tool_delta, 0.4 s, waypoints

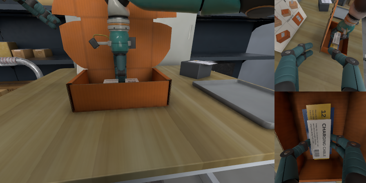R -50 122 385, 0 100 1, -15 -1 99, 45, tips 0 -31 145, 12 31 146, -12 31 147. L -263 -59 442, 68 68 27, 42 -5 -91, 40, tips 0 29 146, 12 -28 146, -12 -28 146. Base. Head -6 22. Camera 177, 0 37 93, 100 0 0

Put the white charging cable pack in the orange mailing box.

R499500490500500500501t500498500i500502500m500502500 L500500500500500500501t500500500i500499500m500499500 B500500500
